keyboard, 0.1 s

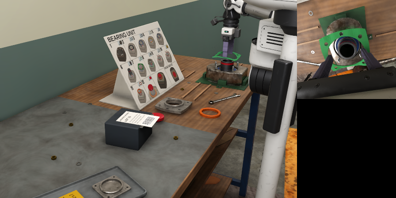R 365 375 1479, -1 100 -1, 48 1 88, 76. Base. Camera 1360, 0 38 93, 100 0 0

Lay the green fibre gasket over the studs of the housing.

> z2
